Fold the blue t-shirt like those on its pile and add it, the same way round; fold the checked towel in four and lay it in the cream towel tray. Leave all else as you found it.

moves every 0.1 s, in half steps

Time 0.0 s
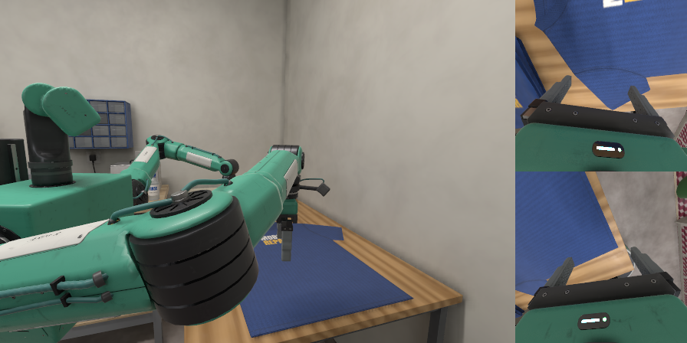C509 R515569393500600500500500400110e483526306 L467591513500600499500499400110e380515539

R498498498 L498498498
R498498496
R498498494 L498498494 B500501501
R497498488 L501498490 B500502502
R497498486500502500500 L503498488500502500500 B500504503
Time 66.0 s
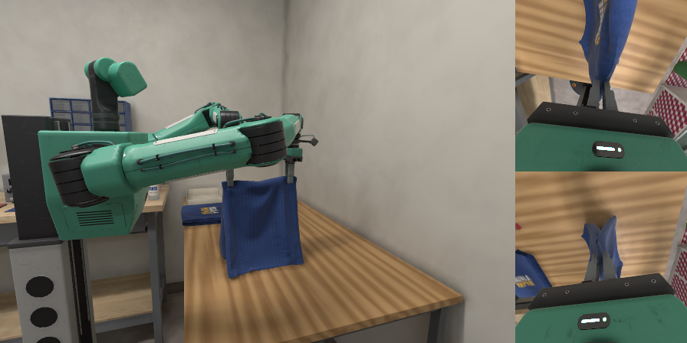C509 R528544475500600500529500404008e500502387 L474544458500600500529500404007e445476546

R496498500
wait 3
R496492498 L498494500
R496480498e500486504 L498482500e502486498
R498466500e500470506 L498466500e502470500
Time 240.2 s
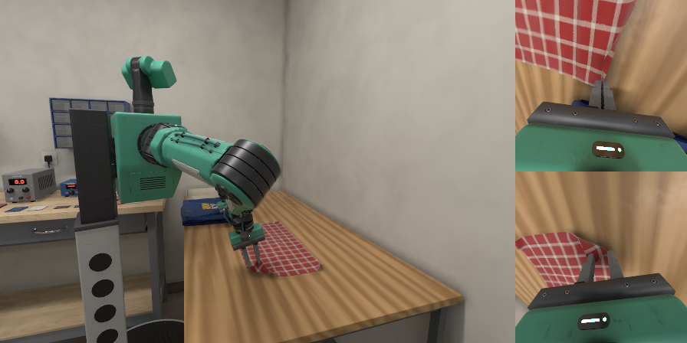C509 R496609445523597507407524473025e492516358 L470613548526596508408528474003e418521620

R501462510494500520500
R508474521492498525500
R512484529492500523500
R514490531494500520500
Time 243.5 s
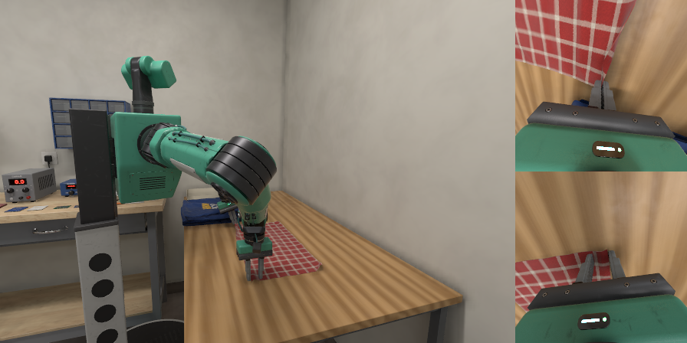C509 R497618437501600501404502472030e490515357 L470613548527596508408528474003e418521620

R494506500500500502497
hold
R494506498498500502497
hold
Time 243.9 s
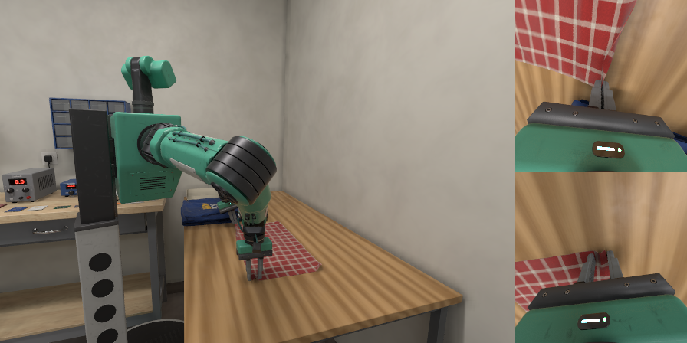C509 R497618437502600500404502472025e490515357 L470613548527596508408528474003e418521620

R494506500500500504497
hold
R494506498500500502497
hold
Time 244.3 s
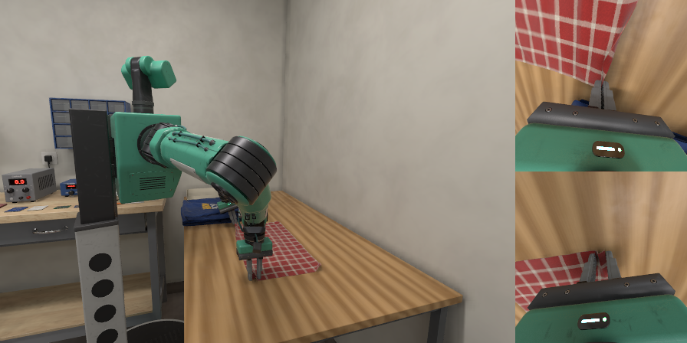C509 R496618437501600501404501472020e490515357 L470613548527596508408528474003e418521620

R496506498498500502497
hold
R496506500500502502497
hold
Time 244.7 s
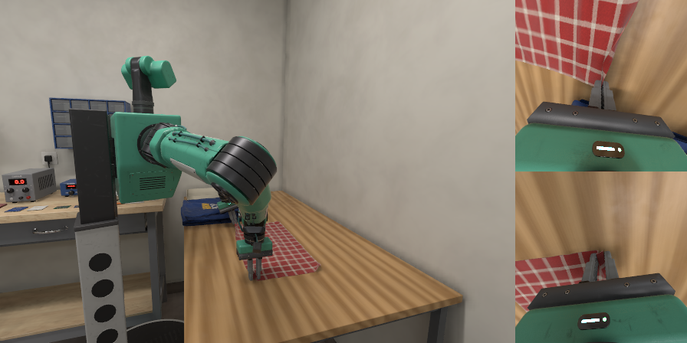C509 R497618437501600500404501472014e490515357 L470613548527596508408528474003e418521620

R494506498500500502497
hold
R494506498500500502497
hold
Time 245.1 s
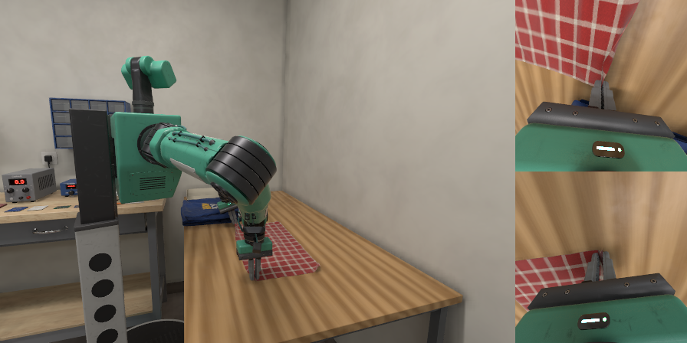C509 R496618437501600501404501472008e490515357 L470613548527596508408528474003e418521620

R496506500498500502497
hold
R496506500
hold
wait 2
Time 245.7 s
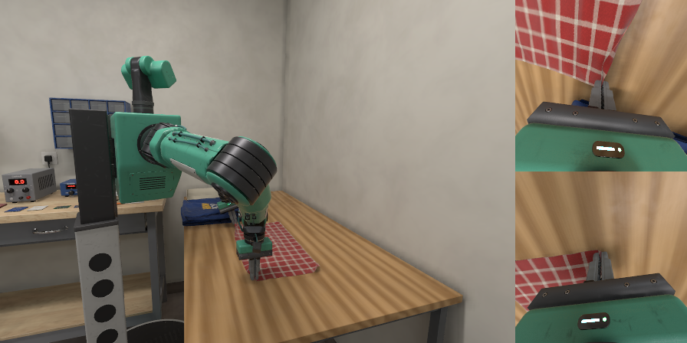C509 R496618437501600500404501472003e490515357 L470613548527596508408528474003e418521620

R498496500500502500500 L502494502500500504500
R502482500502502498500 L508488503497502508500
R508464503502504494500 L516478505497504512500
R512452505503504490500 L519472508497504516500
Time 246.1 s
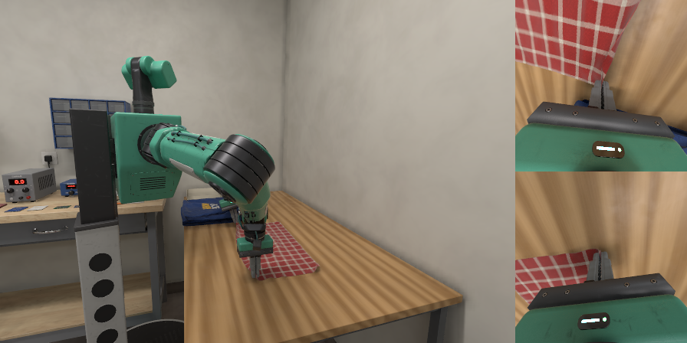C509 R497616437502600501404502473003e489513356 L471611549522597506406523474003e419518620

R517448507503504488500 L523470508495504518500
R521448508503506490500 L529468508495504518500
R527452508502504496500 L531464508497504514500
R529458510500500502500 L533462509497502508500
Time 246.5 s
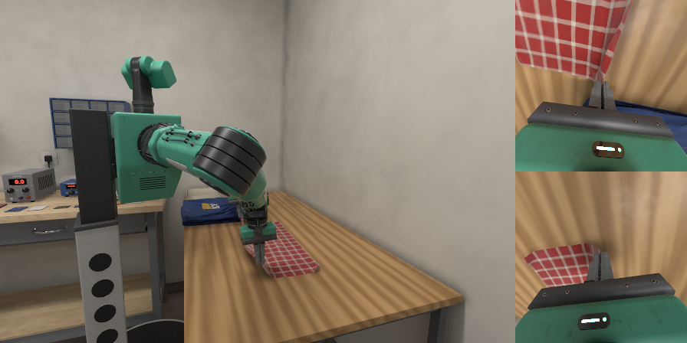C509 R502604438509600503403509477003e485510353 L478604550509600503403510477003e422513618

R533462511498500504500 L535464511498500506500
R537466513498500504500 L535466513498500506500
R541470513500500506500 L537468513500500506500
R541476513499500508500 L541474511500500506500e521486484
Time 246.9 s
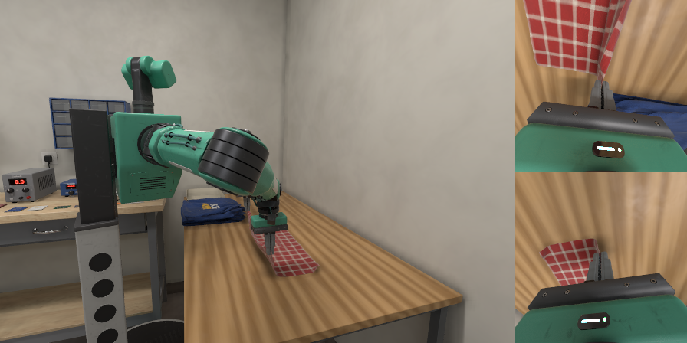C509 R510597440506600502403506477003e487510354 L486597553505600501403505477003e424509616

R543480511497500508500 L543478511497500508500e523490482
R545482512495500510500 L543482513497500510500
R545484516497500510500e538502529 L543486515497500510500
R545490516497500510500 L545492516497500510500
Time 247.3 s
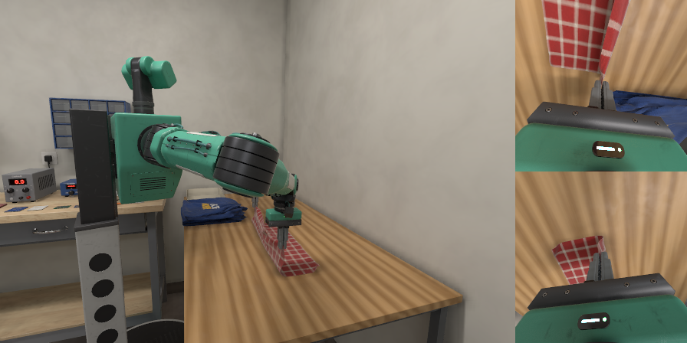C509 R521593443497600500403497477003e493512359 L497593556497600500403497477003e429508612

R545498514497500510500 L545502514495500510500
R543510513495500512500 L543512513495500512500
R541518513495500512500 L539518513497500512500
R539524511497500512500 L537524511497500512500
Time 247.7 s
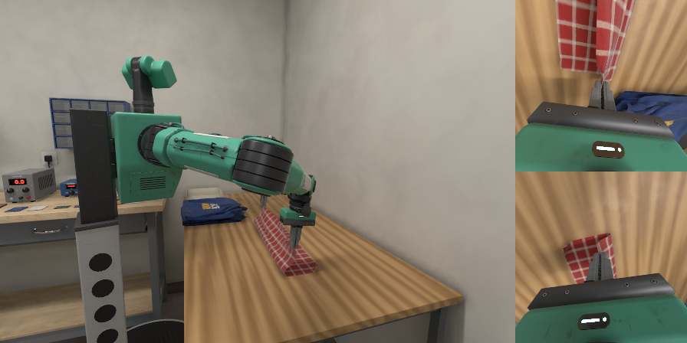C509 R531595446489599497403488477003e500514366 L507595558488599496403488477003e435513605

R535528511497500512500 L537528511497500512500
R533530511497500512500 L535530511497500512500
R533532511495500512500 L533532511497500512500
R533532511495500512500 L531536510497500512500
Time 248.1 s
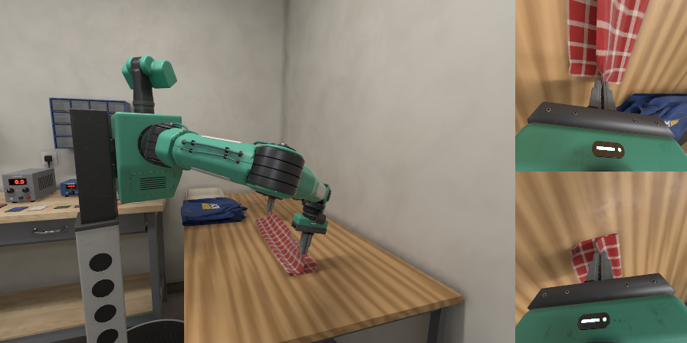C509 R539602448479598494405478478003e507518374 L515602560479598494405478478003e442520595

R529534510497500512500 L529536510497500510500
R527536508497500510500 L525538508497500510500
R524534506497500510500 L519536508497500510500
R518530505497500508500 L516532505497500510500
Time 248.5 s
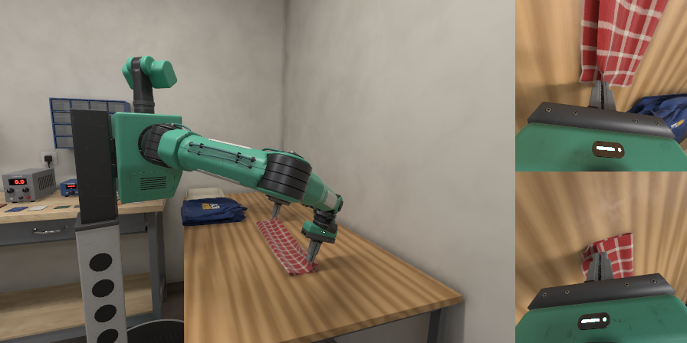C509 R546610450471595492407469478003e512522383 L522610562471595491407469478003e449529580

R512524505498500506500 L512524505500500506500
R506516504498500504500 L504514502500500504500
R502506502 L498506502
hold
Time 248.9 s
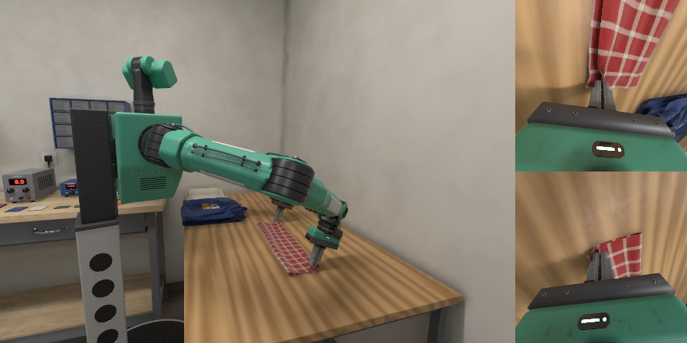C509 R548615451467594491408466479003e514525387 L524615563467594490409466479003e453534567

hold
hold
hold
L492496499
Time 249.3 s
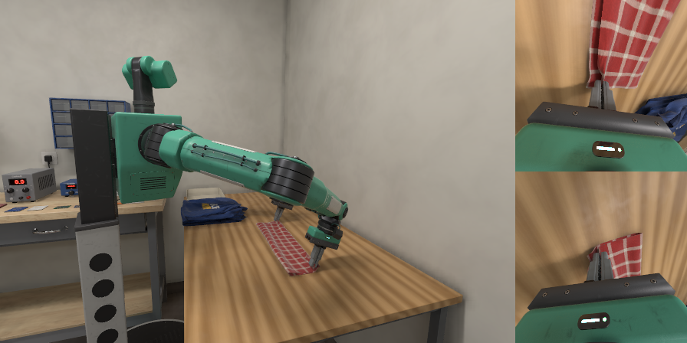C509 R548615451467594491408466479003e514525387 L524615563467594490408466479003e453534567

L490494499
hold
hold
hold
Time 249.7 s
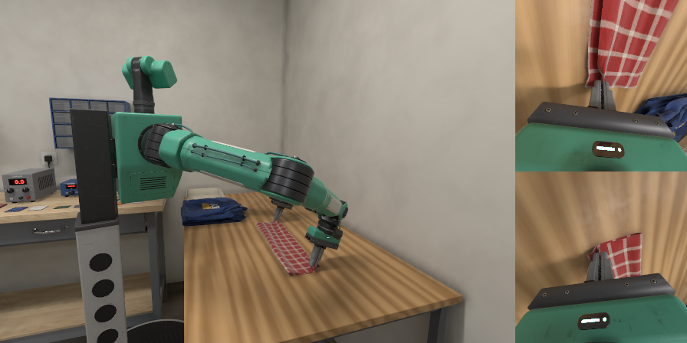C509 R548614451467594491408466479003e514525387 L524614563467594490408466479003e452534569

hold
hold
hold
R496498500500500500517 L492496499500500500517
hold
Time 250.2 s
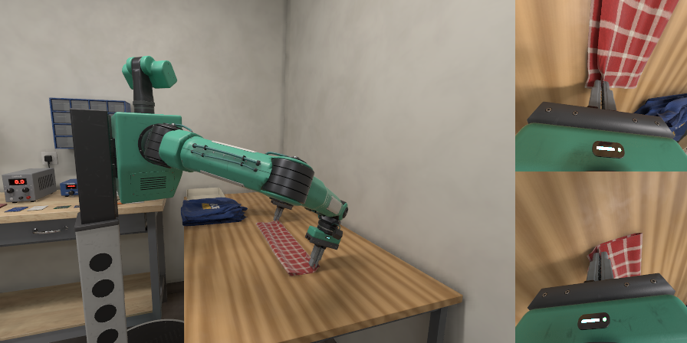C509 R548615451467594491408466479006e514525387 L524614563467594490409466479013e452534569

hold
hold
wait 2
R508496505502500494500 L504498502502500494500
R519496508503500488500 L515498507503500488500
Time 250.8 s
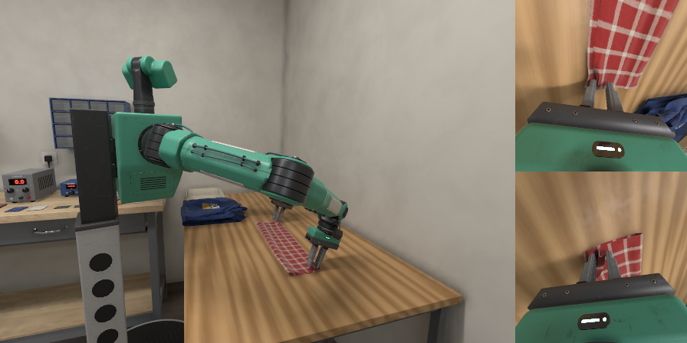C509 R548615451469595491408467479020e514525387 L524614563468594491408467478020e452533569

R527496508505500482500 L523496510505500482500
R531496508506500478500 L527494510506500478500
R529490508508500477500 L527490510508500477500e494480528
R523482508508500475500e495486488 L524484506508500475500e493472538
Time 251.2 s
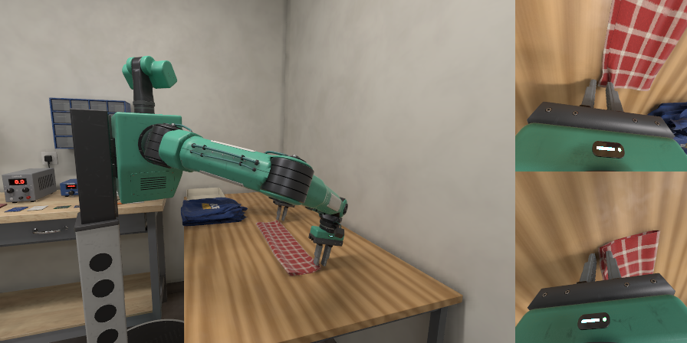C509 R555614453483598495404482477020e513524385 L531614565482598495404482477020e451530574

R516470505506500478500 L516468503506500478500
R508456505505500482500 L508454499503500482500
R498454502503500488500 L500450494503500488500
R490454497503500492500 L493450489503500492500
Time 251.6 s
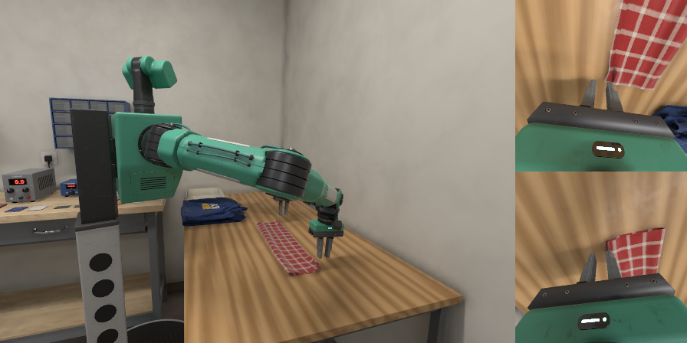C509 R558606453496600499403496477020e511519380 L533606565495600499403495477020e448522584

R480458496 L485452489
R472460494500500498500 L479456488500500498500
R464464493500500498500 L475458486500500496500e492466523
R461468491500500496500 L471462486
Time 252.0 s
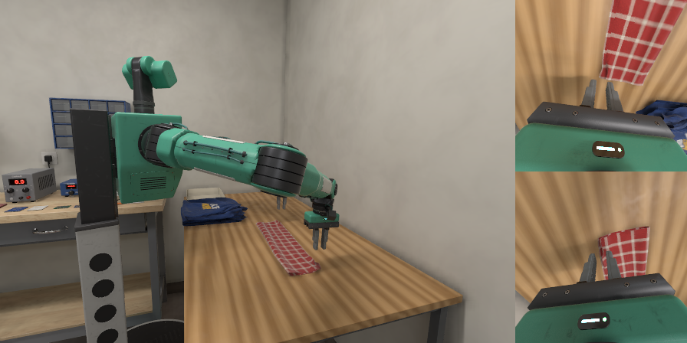C509 R553598452498600500403498477020e508517375 L530597562498600500403498477020e445515591

R462474493 L469468486500500498500
R466480493 L471476488
R472486494500500500500 L479484490
R480490496 L484488495500500498500
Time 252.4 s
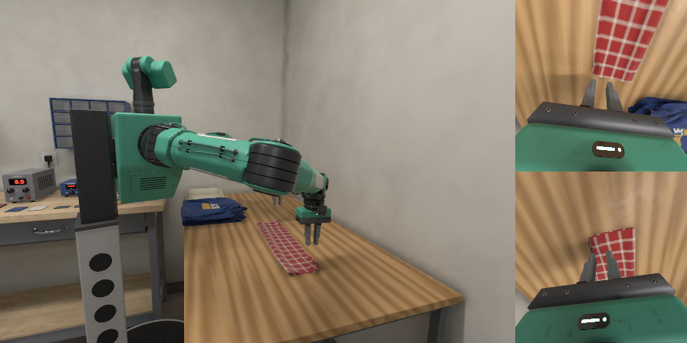C509 R546594450500600500403500477020e504515370 L525591559499600500403499477020e443510596

R488494499
L494496500
R498498500
L498498500
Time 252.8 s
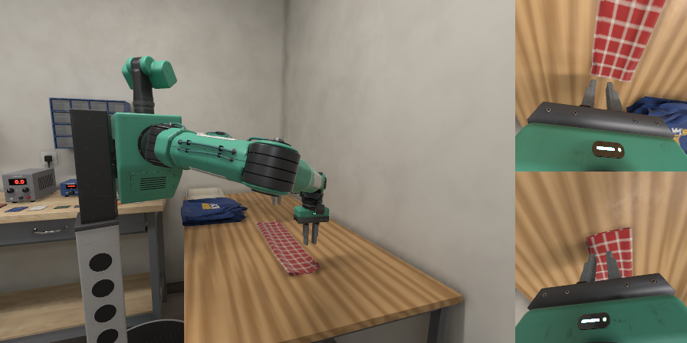C509 R545593450500600500403500477020e504515370 L524591559500600500403500477020e442509597

R498498500500500498526 L498498502500500500540
R496498500500492498500 L492494503500498500500
R494500500500484500500 L485490509500494500500
R494500498500476500500 L477484514498490500500
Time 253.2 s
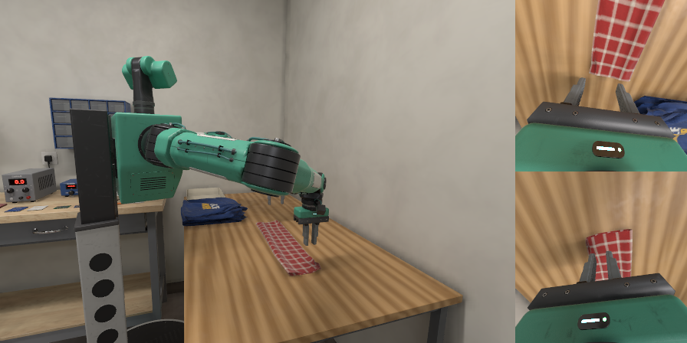C509 R545594450500600500404500471020e503515369 L523590560500600501403500475060e441509598

R492502497500470500500 L472482520498488500500
R492504497500466500500 L470480522500488500500
R492504497500464500500 L468478522500488500500e482482523
R492506495500464500500 L468478524500486500500e478478524
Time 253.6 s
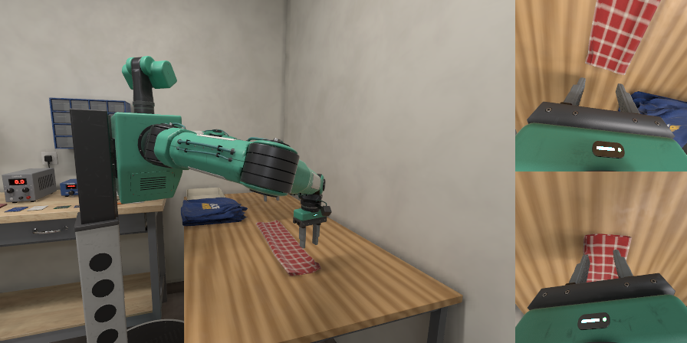C509 R544595449500600500414500449046e503515369 L517586564500600500406500466060e436505605

R492506497500466500500 L468478526500486500500
R492506497500466500500 L468478528500486500500
R492506497500466500500 L468478528500486500500
R492506497500466500500e504498504 L466480527500488500500
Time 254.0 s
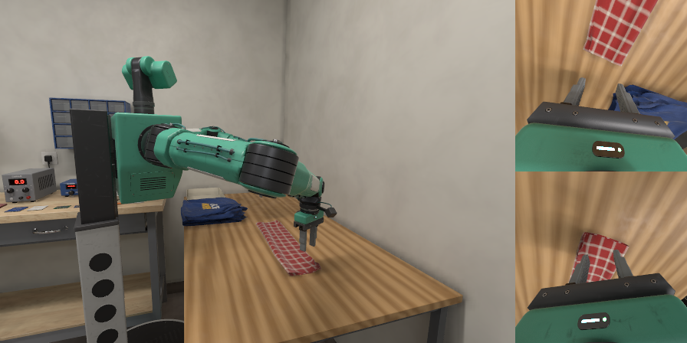C509 R542597449500600500430500429046e502515368 L511582570500600500410500456060e430501611

R494506500500464498500e504498504 L466478527500488500500
R494508500500464498500 L466476529500486500500
R492510497500466500500 L464478529500486502500
R494508498500466500500 L463478531500486500500
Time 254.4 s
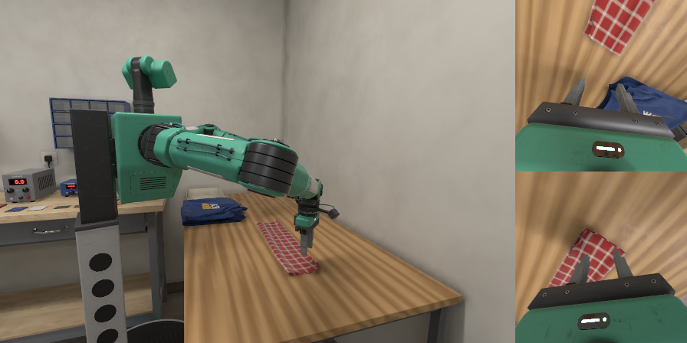C509 R541599448500600500451500413046e502515368 L504577576500600500415500448060e423498617

R494508498502466500500 L465476531500486500500e466484523
R494510498502466500500 L463476533500486500500e466480521
R492512497502466500500 L463476535500484500500
R492512497502464498500 L463476537500484500500
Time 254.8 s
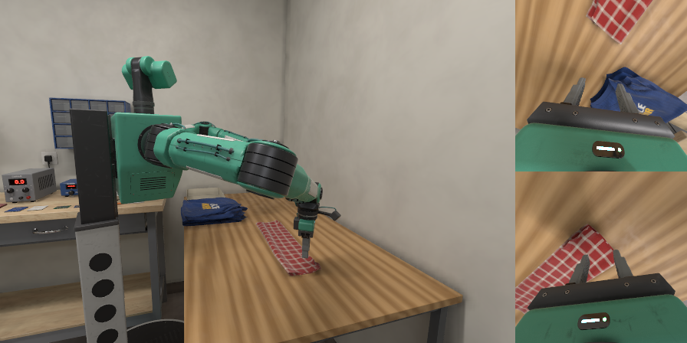C509 R541602448500600501475501403046e502516368 L497573583500600500421500439060e415494623

R492514497502464498500 L463476537500484500500
R494514498502466500500 L463474539500484500500
R494514498502466500500 L461474539500484500500
R494516500502466500500 L461474541500484502500e458486519
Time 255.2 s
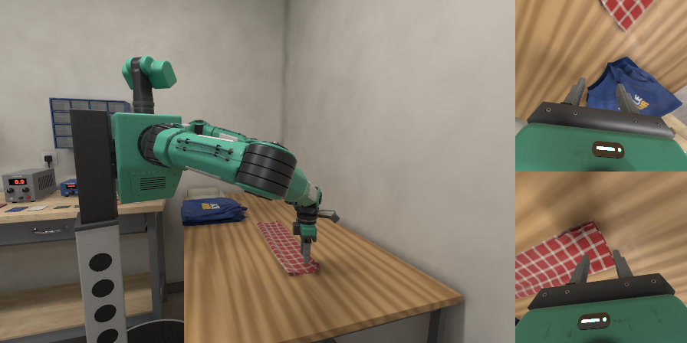C509 R540605447499600503498503400046e501516367 L490568590500600500428501431060e405492628

R496516500502468500500 L459474543500484502500e454484519
R498518500502474498500 L459472543500484500500e452486518
R498516500502482498500 L457474543500484500500e453490516
R496514500500490500500e507504509 L459474541500486500500
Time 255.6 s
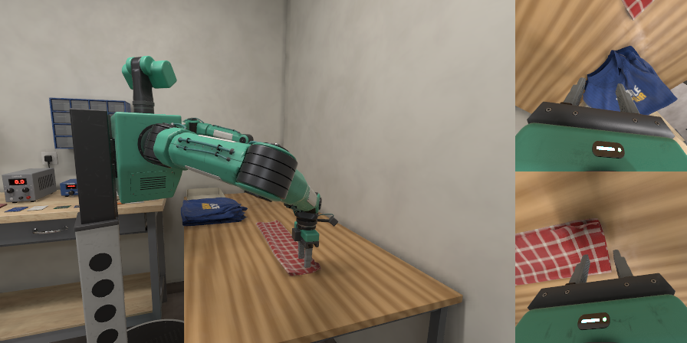C509 R540609447499600504521504402046e502517368 L481562601500600500438500421060e394488632

R498514502e509498509 L463478535500488500500
R498510502 L474482528500490500500
R498506500 L481488519500494500500
R498502500 L489492509500496500500
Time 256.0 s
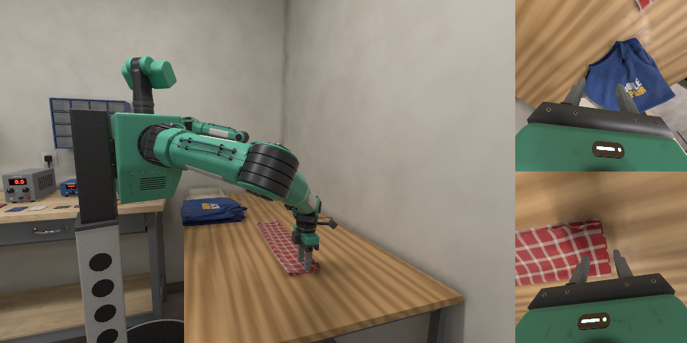C509 R539612447499600504522504403046e503517369 L475558607500600500444500417060e387487634

L494496504
hold
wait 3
L500500500
hold
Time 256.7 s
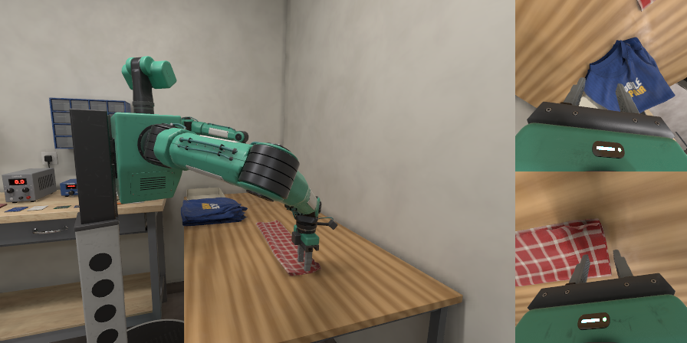C509 R539612447499600504522504403046e503517369 L475558607500600500445500417060e386487634

L500500500
hold
hold
R500510500
R504524500
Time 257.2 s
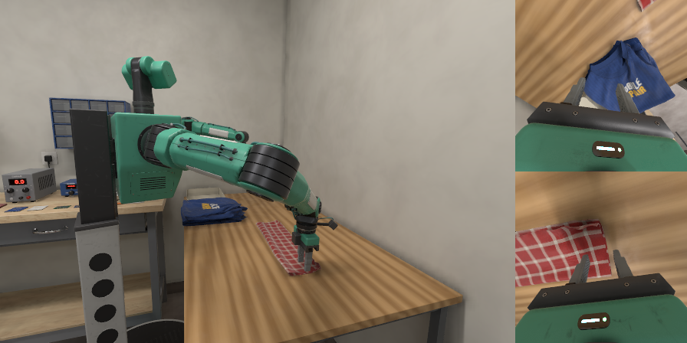C509 R540613447499600504522504403046e503517369 L475558607500600500445500417060e387487634

R504530500
R502528500
R502516502
hold
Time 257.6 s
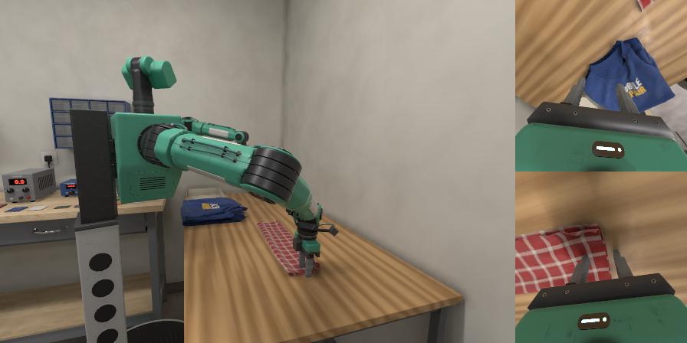C509 R540618447499600504522504403046e504519371 L475558607500600500445500417060e387487634

R500506500
hold
R500506500502500500497
hold
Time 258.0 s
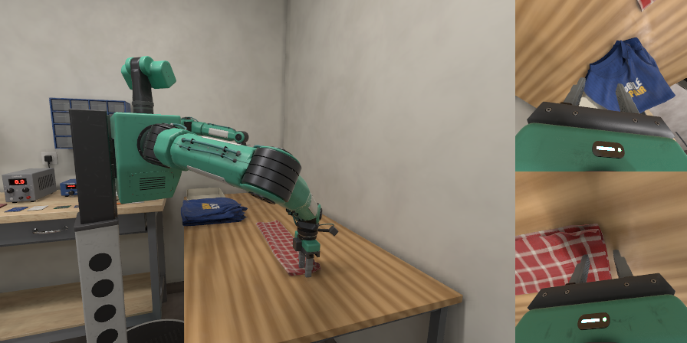C509 R541618447499600503522503402046e505519372 L475558607500600500445500417060e387487634

hold
R498506502502498500497
hold
R498506504502498500497
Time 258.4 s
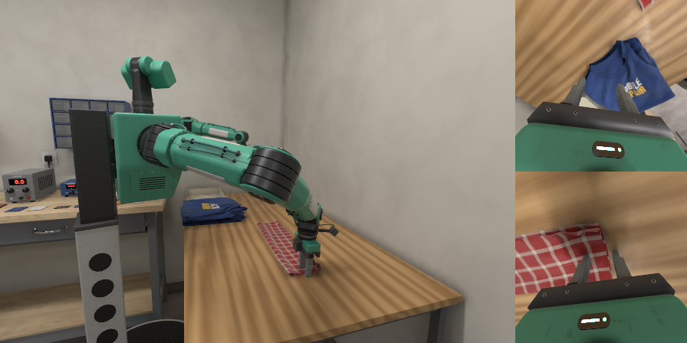C509 R541618447499600503522503402042e504519371 L475558607500600500445500417060e387487634

hold
R498506502502498500497
hold
R498506502502500500497
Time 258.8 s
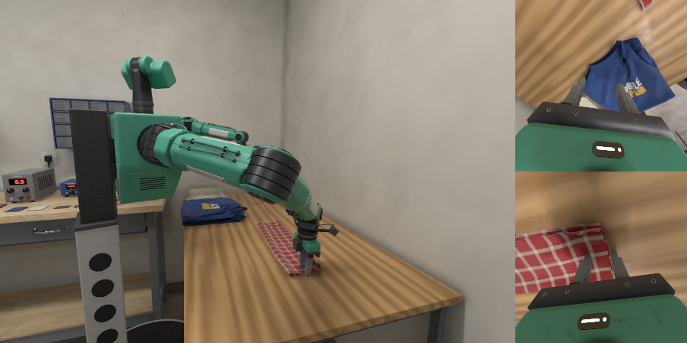C509 R541618447499600504522504403037e504519371 L475558607500600500445500417060e387487634

hold
R498506502500500500497
hold
R498506500500498500497
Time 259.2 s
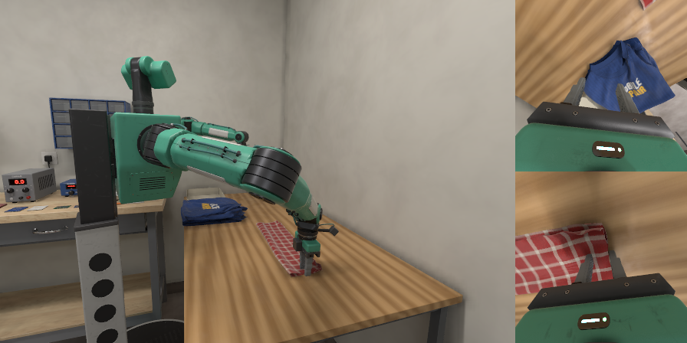C509 R541618447499600504522504403032e505519371 L475558607500600500445500417060e387487634

hold
R496506498500500500497
hold
R496506496500500500497
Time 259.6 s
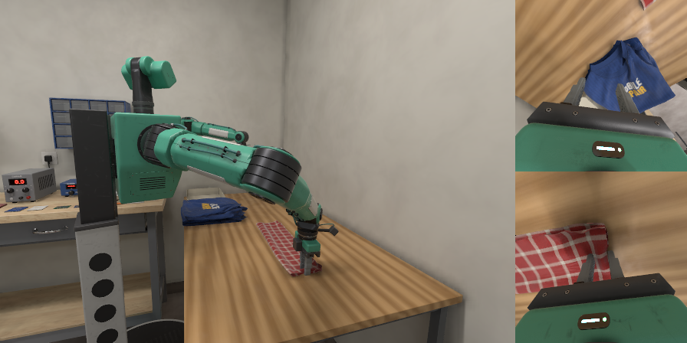C509 R541618448499600504523505403026e504519371 L475558607500600500445500417060e387487634

hold
R496506496498500500497
hold
R496506496498502502497
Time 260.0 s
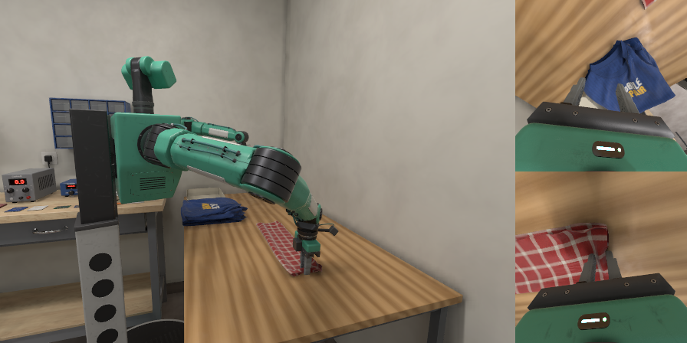C509 R541618448499600505523505403021e504519371 L475558607500600500445500417060e387487634

hold
R498506496498500500497
hold
R496506496498500500497
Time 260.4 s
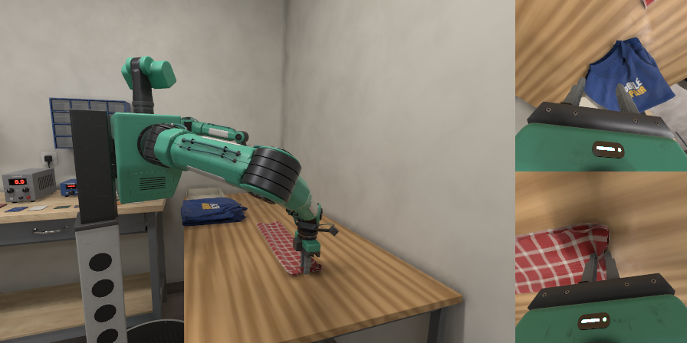C509 R541618448499600505522505403016e504519371 L475558607500600500445500417060e387487634

hold
R496506496498500500497
hold
R496506494500500500497
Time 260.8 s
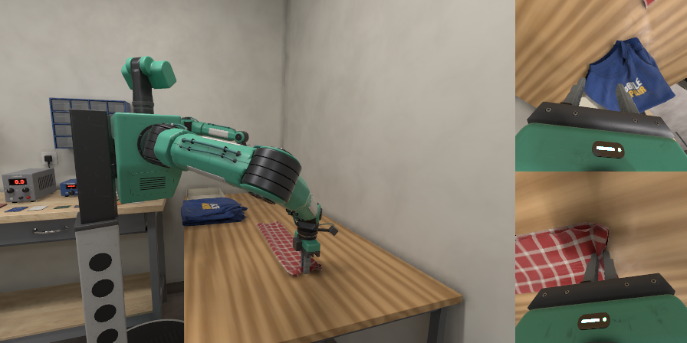C509 R541618448499600504523504403011e504519371 L475558607500600500445500417060e387487634

hold
hold
hold
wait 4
R496496498
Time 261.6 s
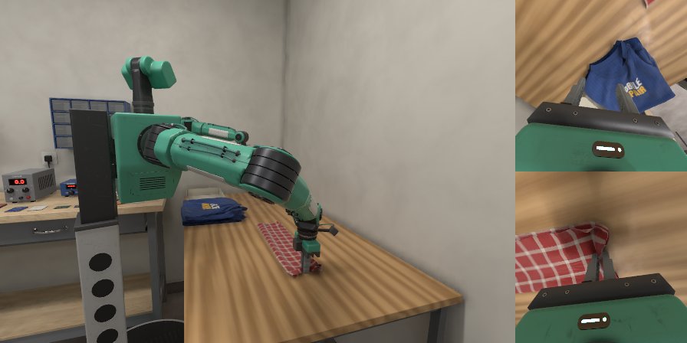C509 R541618448499600505523505403008e504519371 L475558607500600500445500417060e387487634

R496486502
R497470510
R495458516
R492454521502500502500
